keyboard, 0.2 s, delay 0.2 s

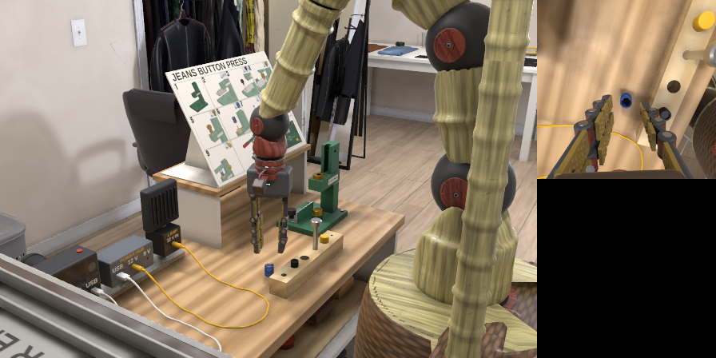R 2 584 1129, 0 100 0, 97 0 -23, 38. Base. Camera 668, 0 36 93, 100 0 0

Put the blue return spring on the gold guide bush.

> a1 f17
